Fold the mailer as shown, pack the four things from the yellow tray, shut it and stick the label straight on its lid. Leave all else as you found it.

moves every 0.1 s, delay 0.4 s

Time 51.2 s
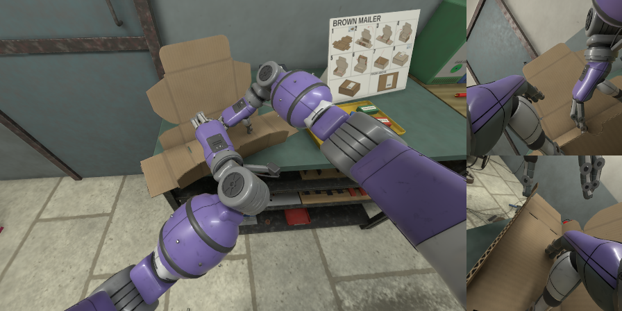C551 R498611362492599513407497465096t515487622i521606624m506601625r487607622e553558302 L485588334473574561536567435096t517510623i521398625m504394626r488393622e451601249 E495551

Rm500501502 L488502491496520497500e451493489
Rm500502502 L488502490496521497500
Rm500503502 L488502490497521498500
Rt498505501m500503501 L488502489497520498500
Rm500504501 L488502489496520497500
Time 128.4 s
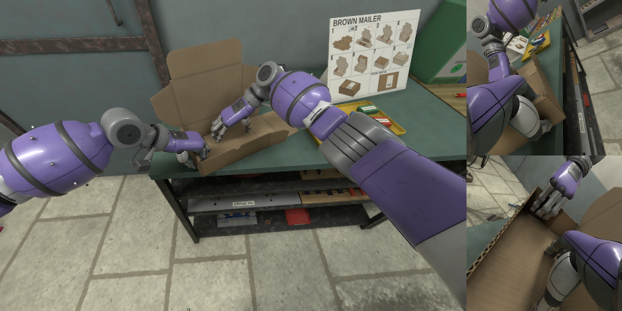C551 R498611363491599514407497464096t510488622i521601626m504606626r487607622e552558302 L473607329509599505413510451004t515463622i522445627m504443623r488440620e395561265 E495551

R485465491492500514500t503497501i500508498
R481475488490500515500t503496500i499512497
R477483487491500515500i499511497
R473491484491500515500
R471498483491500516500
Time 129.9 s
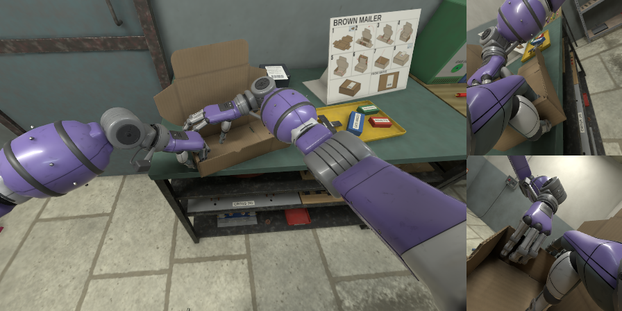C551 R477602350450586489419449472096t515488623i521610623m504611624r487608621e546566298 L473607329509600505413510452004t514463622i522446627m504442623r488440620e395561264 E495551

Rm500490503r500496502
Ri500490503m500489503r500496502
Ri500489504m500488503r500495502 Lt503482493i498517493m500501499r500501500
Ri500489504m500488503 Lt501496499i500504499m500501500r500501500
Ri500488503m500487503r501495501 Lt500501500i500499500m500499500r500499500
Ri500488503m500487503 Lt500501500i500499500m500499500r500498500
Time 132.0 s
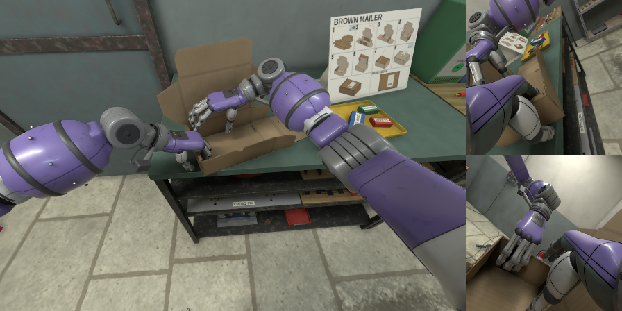C551 R484590352458591492414458472091t515488623i522592627m505595627r488605622e553563299 L473607328509600504413510452026t515474624i521432625m504433625r488432622e395561264 E495551

R539499457500515498500e563509458 L504495499498484503500i500497500r500498500
R538498456501515498500 L503494499499485501500t500504500i500497500m500497500r500497500
R538498456500515498500 L503494499500485500500t500504500i500496500m500496500r500497500
R539499456500515497500 L503496499500485500500i500498500m500498500r500498500
R539499456500515497500 L504497497500486500500t500505500i500496500m500496500r500496500
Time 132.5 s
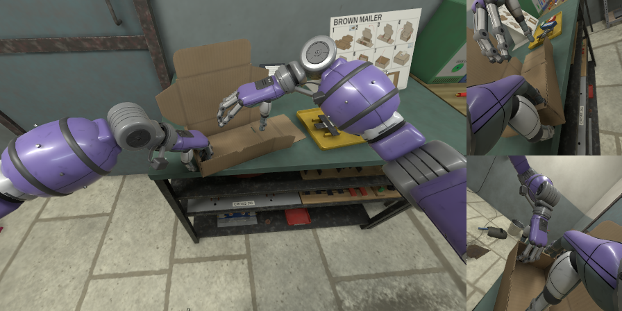C551 R507582341472596503404473490096t515488623i521604625m504606625r488606622e580564291 L474605328501600500426500432026t515473625i521433626m504432625r487432622e396561266 E495551

R537500457500515498500 L505498496500487501500t500503500i500498500m500498500r500498500
R535503460500514498500 L505500495500488501500t500505500i500495500m500495500r500495500
R532508463500512498500 L505500496500488500500t500501500i500499500m500499500r500499500e506504504
R523523468500508498500 L505500495500488500500t500505500i500495500m500495500r500495500
R515537475500504499500 L506499496500489500500t500501500i500499500m500499500r500499500
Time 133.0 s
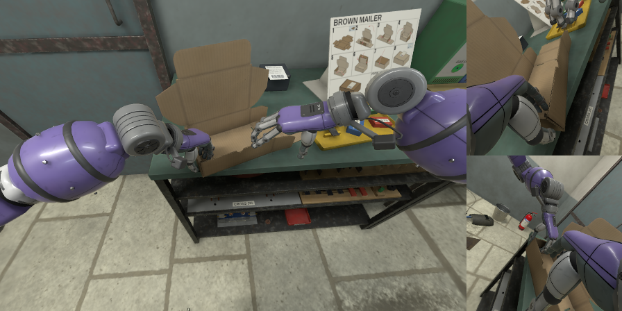C551 R527581319479597512404477517096t515488623i521604625m504606625r488606622e609560265 L476603327500600499446500416037t515479625i521428626m504427626r487427622e399563267 E495551

R509532485 L508501498t501506500i500494500m500494500r500494500
R504513495500501500500 L510501502500501500500t501501500i500499500m500499500r500499500
R501502500 L511500504500504500500t500506500i500494500m500495500r500495500
L512500504500506500500t500501500i500499500m500499500r500499500
L510500504500509500500t500504500i500496500m500496500r500496500
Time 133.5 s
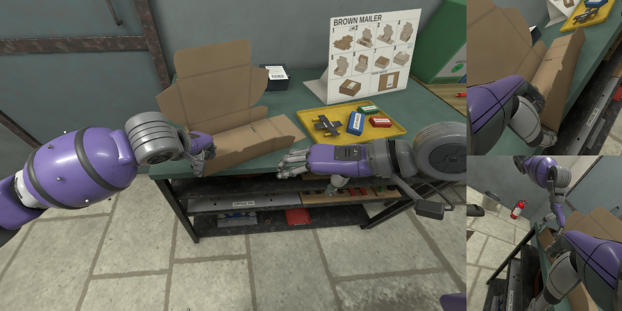C551 R540592302483597515408479532096t515488623i521604625m504606625r488606622e624530243 L479602325500600499465500406046t514483625i521423626m504423626r487422622e402566269 E495551

L507500503500513500500t500501500i500499500m500498500r500498500
L505499503501515499500t500503500i500497500m500497500r500497500
L505500503501515499500
L505500503501515499500t500503500i500498500m500498500r500498500
L504500503500515500500
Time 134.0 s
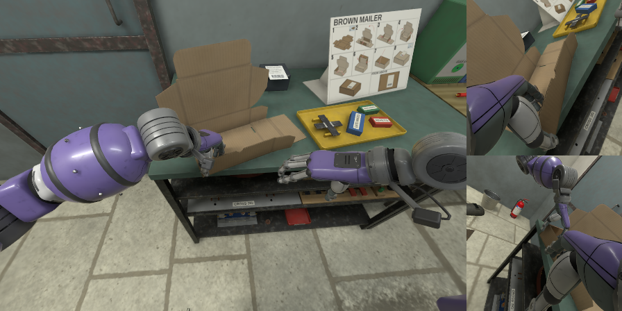C551 R540593302483597515408479533096t515488623i521604625m504606625r488606622e624529243 L485603326500600499455499411056t515488625i521418626m504418626r487417622e406566272 E495551

L498499503500515500500
L491499503500516500500
L487500503500515499500
L487500503500515499500
L486500504500515500500e492490499
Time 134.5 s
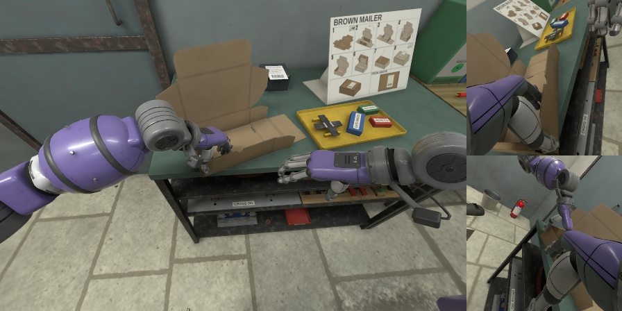C551 R540593302483597515408479533096t515488623i521604625m504606625r488606622e624529243 L487602328501600500432500426062t515492625i521415626m504415626r487414622e405564273 E495551

L487500505500515500500e494490500
L488500506500515499500
L488500506500515499500
L489501506500515500500
L489500507500516500500t499499499
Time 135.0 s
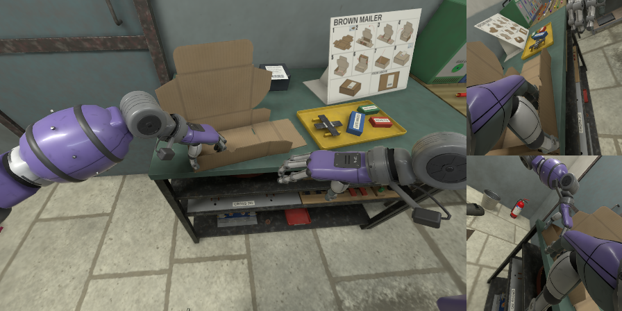C551 R540593302483597515408479533096t515488623i521604625m504606625r488606622e625529243 L480602329501600500415501447062t516492625i521415626m504415626r487414622e401559272 E495551

L490500508500516500500
L490500508500516500500
L490501509500515500500
L491501509500516500500
L491500510500515501500t499501501
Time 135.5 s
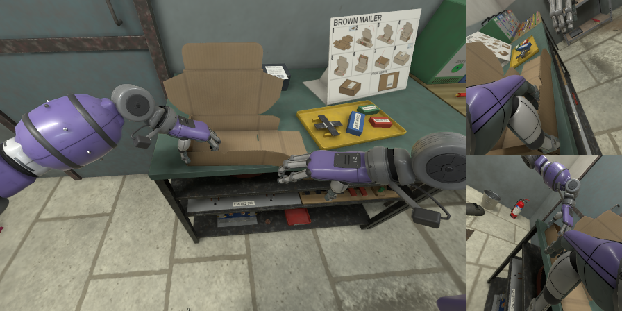C551 R540593302483597515408479533096t515488623i521604625m504606625r488606622e624529243 L475602333502600499404502472062t515491624i521415626m504415626r487414622e401557273 E495551

L492498510500514501500t499502501i500498500m500498500r500498500
L494487507500505500500t500508501i500493500m500493500r500493500
L498473502500494500500t500515499i500487499m500488499r500488500
L501460499501491501500t500514499i500486499m501487499r500488499e489482500
L504455501t500508500i500492500m501492500e494479504
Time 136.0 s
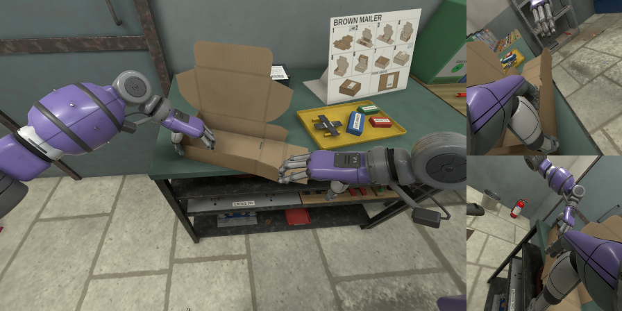C551 R540593302483597515408479533096t515488623i521604625m504606625r488606622e624529243 L470602337502600499400502498062t515492624i521415626m504415626r487414622e406557278 E495551

L516468511503496500500t500502500r500496500e507484511
L528487523506493500500m500499500
L534504530507491501500
L533513530507491501500
L522527521506494501500
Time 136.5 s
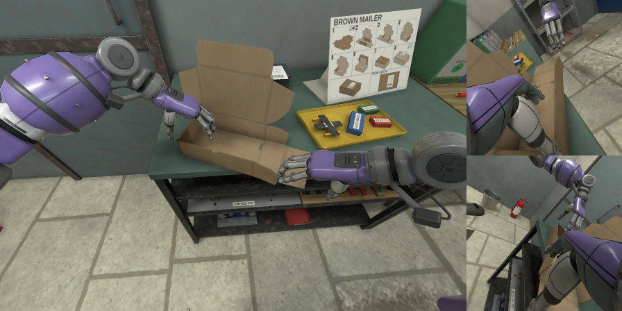C551 R540593302483597515408479533096t515488623i521604625m504606625r488606622e625529243 L470586339501600500400501493094t515508624i521399625m504400625r487400621e405550280 E495551

L508541510
L498550502
L496549500
L497540500e502516494
L499529500e502510497
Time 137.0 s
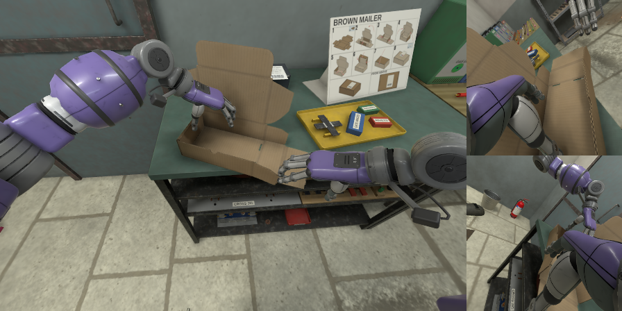C551 R540593302483597515408479533096t515488623i521604625m504606625r488606622e624529243 L484592352499599511402501481093t515507624i521399626m504400625r487399622e415550287 E495551

L500518500
L499513499
L498516499t501497501
L498518499
Lt501496501
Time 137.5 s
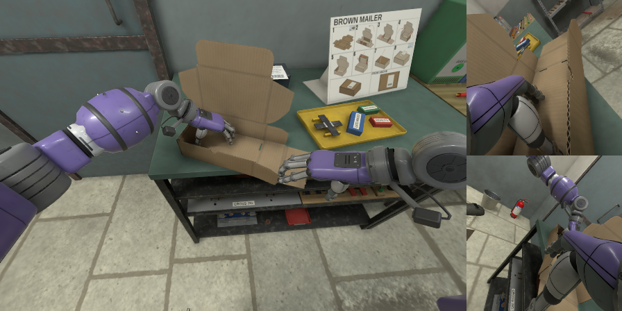C551 R540593302483597515408479533096t515488623i521604625m504606625r488606622e624529243 L483610352500599512402502481094t515509624i521400626m504400625r487399622e418559285 E495551

Lt501495501i500499499
hold
Lt502494501
L497518499499500500500t502493502
Lt502492502i501499500m500500501
R500500503
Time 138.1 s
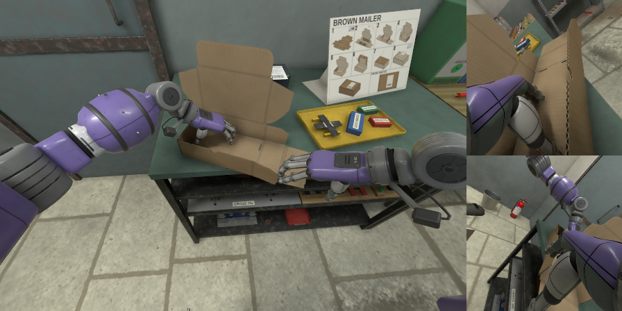C551 R540593302483597515408479533096t515488623i521604625m504606625r488606622e624529244 L483610353500599512402502481095t514510623i521400625m504400625r487399622e418559285 E495551

R499501504 Lt503491502
R499501505
L498518499499500500500t503490503
hold
Lt503489503m499500501
hold
Lt504489502i500499500
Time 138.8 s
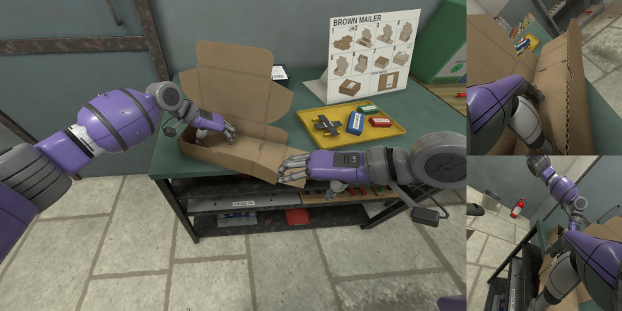C551 R540593303483597515408479533096t515488623i521604625m504606625r488606622e624530244 L483610353500599512402502481095t514510623i521400625m504399625r487399622e418559285 E495551

Lt504488502
hold
Lt504487502m499501501
hold
Lt505486503
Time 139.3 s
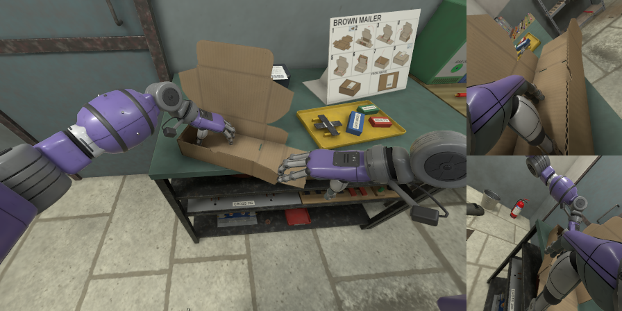C551 R540593303483597515408479533096t515488623i521604625m504606625r488606622e624530244 L483610353500599513402502481094t514509624i521400625m504399625r487399622e418560285 E495551

Li501499500
Lt505485503
Lt505485503
Lt505484503
hold
Lm498502501
Lt505483503
hold
hold
Lt506482503m498503501
hold
hold
Lt506481503
hold
Lm498504501
hold
Lt506480503
hold
Li500500501
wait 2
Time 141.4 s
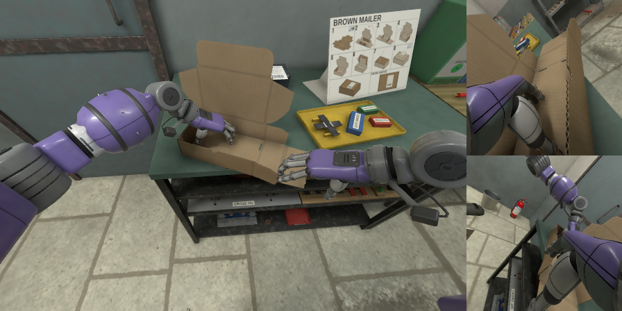C551 R540593303483597515408479533096t515488623i521604625m504606625r488606622e624530244 L483610353499599513402502481094t515508624i521399625m503399625r487399622e418559285 E495551

Lm500504501
hold
Li501500500m500505501
hold
R495511496500498497500 Lt506481503
R488525487501496493500
R488534494502496492500 Lt505482503i500501499
R495534513501499496500e491544506
R501525531498503499500
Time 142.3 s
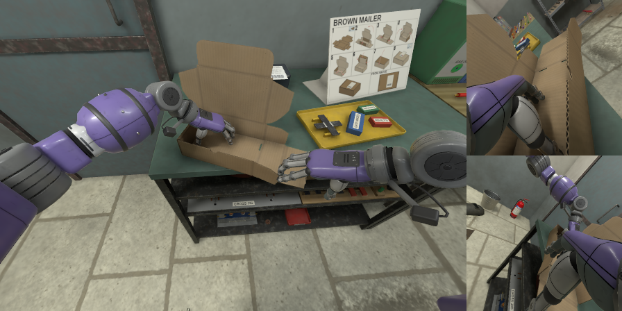C551 R540593303484597516408479533096t515488623i521604625m504606625r488606622e624530244 L483610353499599513402502481094t515508624i521399626m504399625r487399622e418559285 E495551

R501514539496507500500 Lt505482503m500505501
R496506542494509499500 L498518499
R490503543492508498500 Lt505483504i500501501
R485502544491505498500r499501500 Lt505483503
R482502545491503498500 Lt505483503m501505502
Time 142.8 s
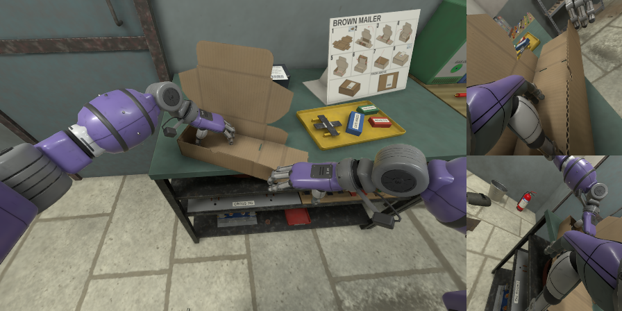C551 R537608307491598515406487531096t515488623i521604625m504606625r488606622e621550247 L483611353499599513402502481095t515509624i521399625m504400625r487399622e418559285 E495551

R476502539492499497500 Li499502501
R468503529492494497500
R463503513494490498500m499502499
R462503499496487499500i500503499m500501500 Lm500505501
R474502492498489500500i500504499
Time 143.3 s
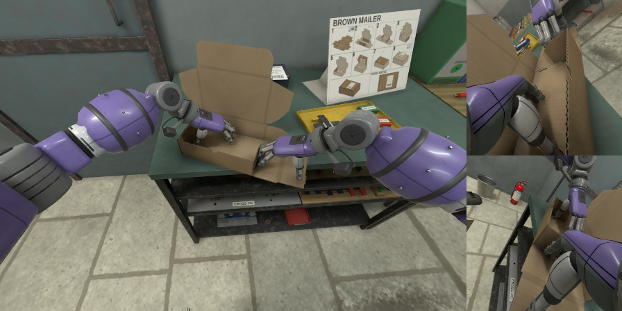C551 R531609328495600501409495542096t515488623i521604625m505605626r488607622e607568263 L483610353499599513402502481094t515508624i522399625m504399625r487399622e418559285 E495551

R487501496 Lt504483503
R497501500i500504499 Li500501500
hold
R512501504501504500500 Li500501499
R530499509503511500500
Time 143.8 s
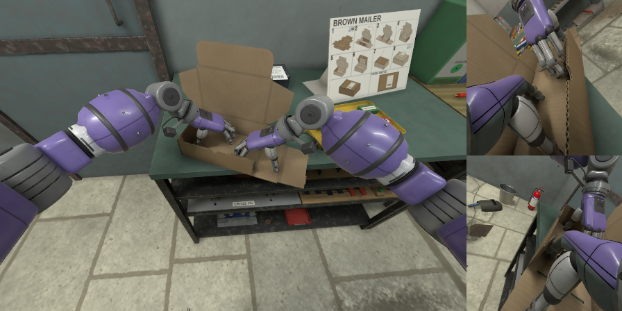C551 R515609330498600493403500525096t515488623i521604625m504607625r487607622e591573278 L483610353499599513402502481094t515509624i521400626m504400625r487399622e418560285 E495551

R542499500505514501500
R542499481508511503500i500499500
R536499475505509503500i500498501 Lt503482503i500501501
R532498483500512504500
R526499498494514505500 Li500501501
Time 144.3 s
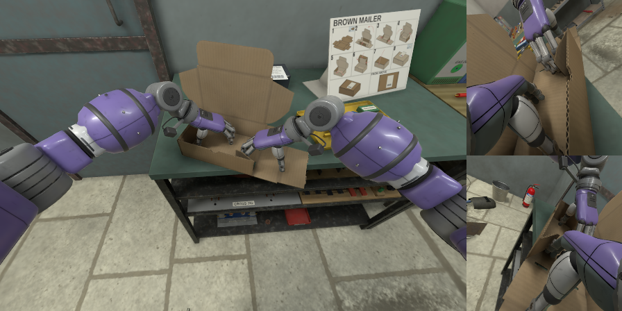C551 R523609332498600496406499535096t515488623i521608623m504607625r487607622e594572275 L483610353499599513402502481094t515509624i521400625m504400625r487399622e418559285 E495551

R524499507491516505500
R522499512490516505500
R521499512490516504500
R521498512490515504500
R520498512490515505500
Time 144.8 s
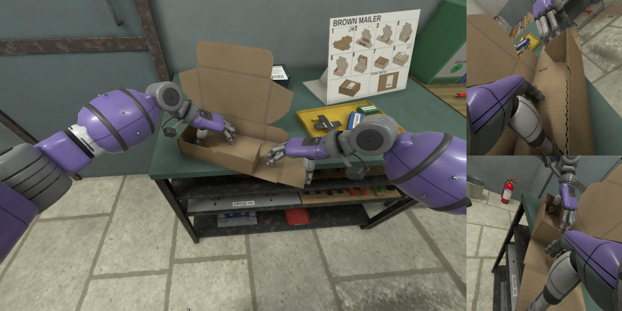C551 R539608324490600499416493554096t515488623i521606624m504607625r487607622e611564257 L483610353499599513402502481094t515508624i521400625m504399625r487399622e418560285 E495551

R521498515490516505500
R521498517490516504500
R521499528492513504500
R520501540494508502500 Lm500506501
R508503545497504501500
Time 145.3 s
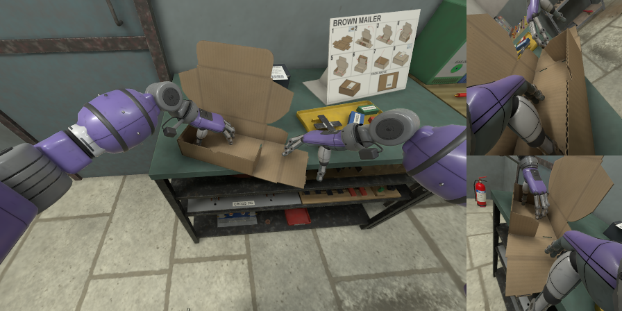C551 R549606329480597486435497576096t515488623i521606624m504607625r487607622e614561256 L483610353499599513402502481094t515508624i521400625m504399625r487399622e418559285 E495551

R489504541
R476506519501499499500
R475505491503497497500e502501497 Lt503482503
R477504475507495496500
R478503473510491494500
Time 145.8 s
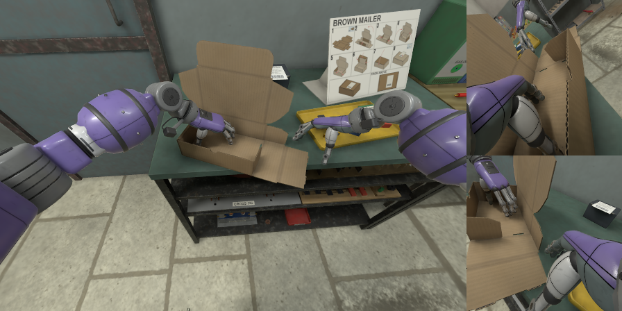C551 R557606345472594479448504586096t515488623i521606624m504607625r487607622e608564264 L483610353499599513402502481094t515508624i521400625m504399625r487399622e418559285 E495551

R473503479512489493500 Li501500500
R467504486512488491500i501500500
R462504492509490491500
R459504497506493492500
R458504503502496494500i502501500 Lt503481503
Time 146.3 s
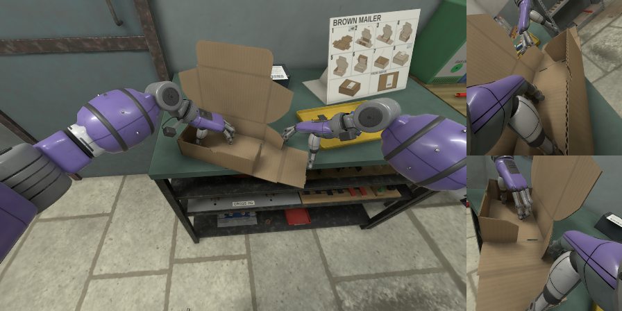C551 R545607339480597488441498580096t515488623i520606624m504607625r487607622e608565264 L483610353499599513402502481094t515508624i521400625m504399625r487399622e418559285 E495551

R457504506500498495500
R461504516499500496500i500501500
R471504527499503498500i499500500
R483503527
R493502516500502500500
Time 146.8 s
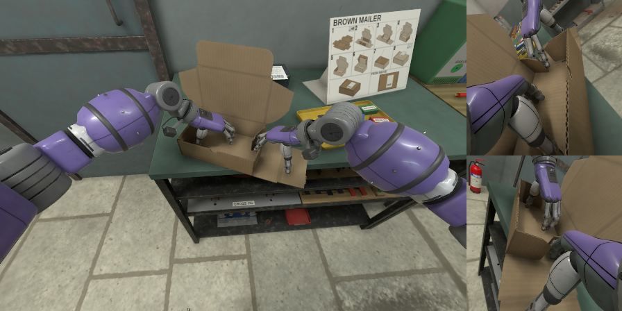C551 R526609336495600498430498572096t515488623i522606624m504606626r487607622e601571269 L483610353499599513402502481094t515508624i521400625m504399625r487399622e418559285 E495551

Lm500507501
hold
hold
hold
hold
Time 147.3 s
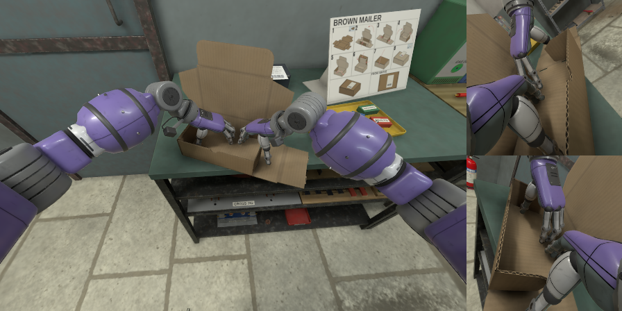C551 R515609344497600497433501574096t515488623i521606624m504606625r488607622e587575279 L483610353499599513402502481094t515508624i521400625m504399625r487399622e418559285 E495551

R500502502
R501503502
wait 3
Rm499499500
R502502499
R514500487500498501500r499500499
R529499475500497502500
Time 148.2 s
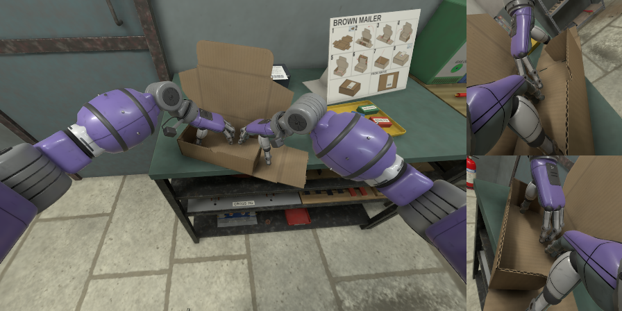C551 R515610344497600498433500574096t515488623i521606624m505607625r488607622e587575279 L483610353499599513402502480094t515508624i521400625m504399625r487399622e418559285 E495551

R542497478499499504500
R547497487497502505500
R547496489496506504500r501500501
R542496484496509501500 Lm500508501
R534494475495513498500
R526493469495515495500
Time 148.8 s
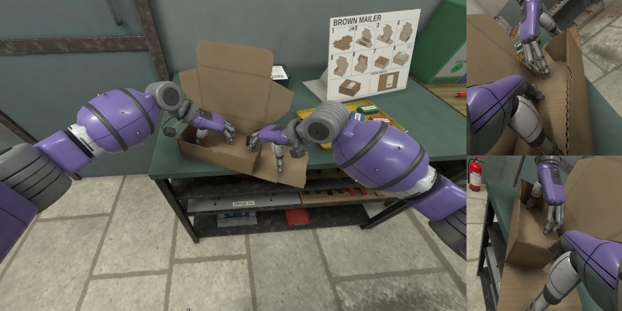C551 R525609336495600498431498572096t515488623i521606624m504606625r487607621e598572270 L483610353499599513402502481094t515508624i521400625m504399625r487399622e418559285 E495551

R522492466495516493500
R522492466495516492500
R522493468495516493500
R521495469495516493500
R519501472495514495500
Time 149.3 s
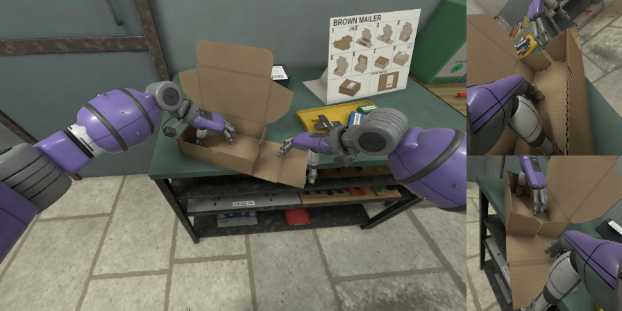C551 R545606325493600493445502584096t515488623i521606624m504606625r488607622e614561256 L483610353499599513402502481094t515508624i521400625m504399625r487399622e418559285 E495551

R517509476496512497500
R513522484498508501500 Lt502480503
R506530494500503504500 Lt502480502
R496526503501501504500
R488512506
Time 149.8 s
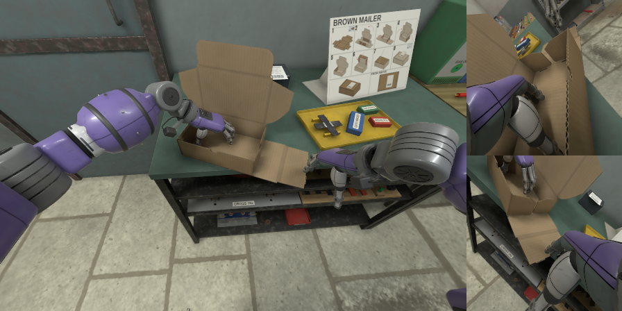C551 R556602308502599486471514595096t515488623i521606624m504606625r488607622e622544246 L483610353499599513402502481094t515508624i521400625m504399625r487399622e418559285 E495551

R485484508498500494500e491532512
R486460508495500487500e485536526
R484453508494499484500e474543541
R481459508493499483500i503505499e465541554 Lt503480503
R478466509493499482500i504505498e458527565
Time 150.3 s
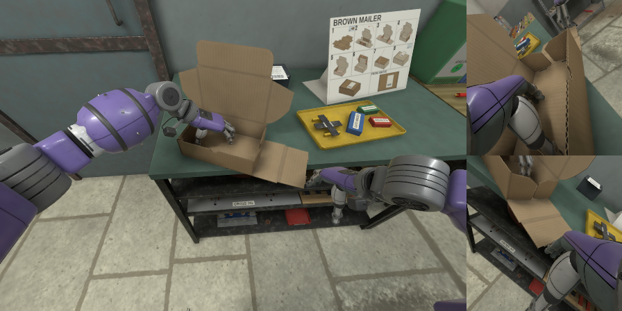C551 R557612304497599485478514597096t515488623i521606624m504606625r488607622e623543244 L483610353499599513402502480094t515509624i521400625m504399625r487399622e418559285 E495551

R476470510493498482500i504505498e458502570
R476478510493498484500i504506498e468473564
R478484509494498486500i505507498e474454554
R480489509495499488500e477451543
R480495510498499496500i503506498e484465526 Li501500500
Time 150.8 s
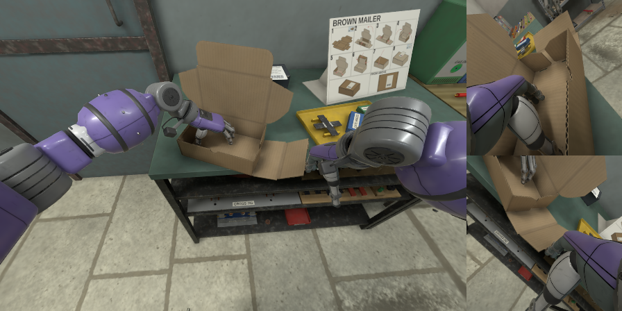C551 R550593307523595476485527595096t515488623i519603625m504606625r488607622e609561265 L483611353499599513402502480092t514507624i521400625m504400625r487399622e418560285 E495551

R480501510502499506500i502505498e495480510 Lm499506501
R487508507506498512500e510495493 Lt504481503m499505501
R494512504508497514500i501503499 Lt503482503
R497513503509496514500i500503499 Lt504482503
R496513503509495514500i500502499
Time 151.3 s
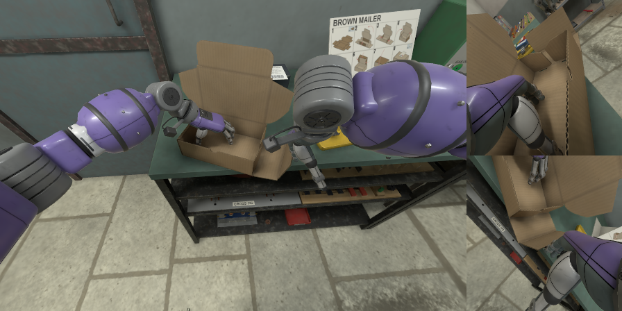C551 R540585310542585470490537592096t515488623i523606624m504606625r488607622e596543290 L483610353499599513402502480092t514507624i521400625m504401625r487399622e418559285 E495551

R495514504509494515500 Lt504483503m500504501
R493516505508494515500i500501500
R492518506506494516500
R490520507504494516500i501500500 Lm500503501
R491522508503495516500i501499500
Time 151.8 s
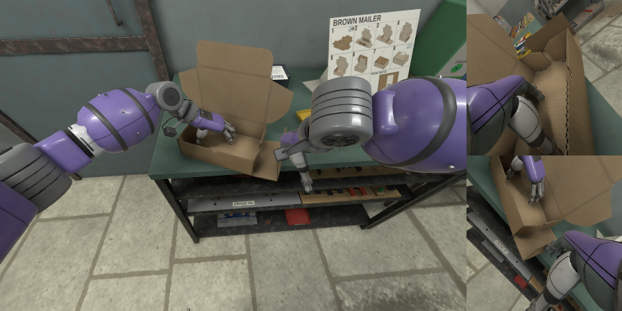C551 R535590312523596484478521595096t515488623i522608623m504606625r488607622e604543282 L483610353499599513402501481092t514507624i521400625m504401625r487399622e418559285 E495551

R491524508503495517500
R492525507503495517500i501501500 Lt504484503m500502501
R493524506502495516500
R496516504501497511500i501503499
R501505502501498505500i499500500m501501500 Lt504485502
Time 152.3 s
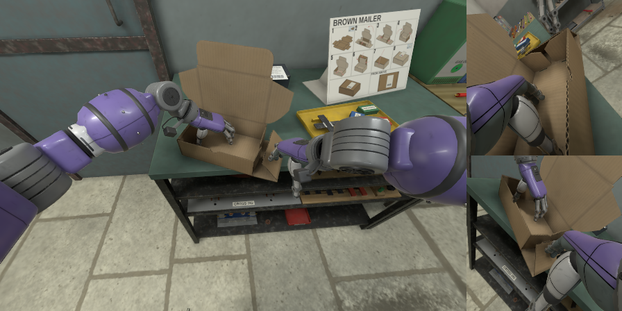C551 R530599315497600496466503594096t515488623i521606624m504606625r488607622e612547270 L483610353499599513402502480092t515507624i521400625m504401625r487399622e418559285 E495551

R515488498503496501500i499499500 Lm499501501
R530475494505493500500m501501500
R544475491507488498500 Lt504486502i500501500
R548484490507485496500
R547491491507485495500 Lm499500501
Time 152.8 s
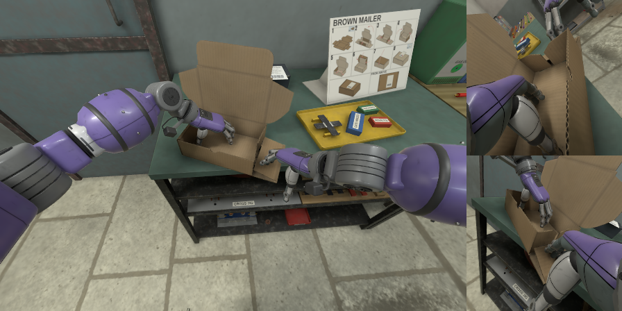C551 R527607316476597499460491591096t515488623i522607624m503606625r488607622e616548262 L483610353499599513402502480092t515507625i521400625m504401625r487399622e418559285 E495551

R543495492508485495500
R529498496506490496500
R512500500 Lm500499501
Li500501501
Lt505485503
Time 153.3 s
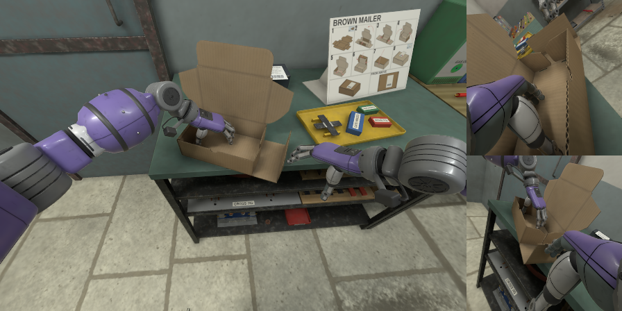C551 R548597311479598506442483580096t515488623i521606624m504607625r488607622e624531243 L483610353499599513402501481092t515507624i521400625m504401625r487399622e418559285 E495551

hold
Lm500498501
hold
Li500501500
hold
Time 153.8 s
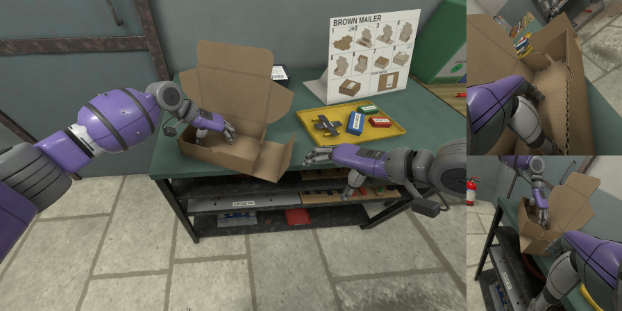C551 R555596310482598510435481574096t515488623i521606624m504607625r488607622e625526237 L483610353499599513402501481092t515507624i521400626m504401625r487399622e418559285 E495551

Lt504486503
Lt504487502i500501500m499497501
hold
hold
Lt505488502
hold
Lm499496501
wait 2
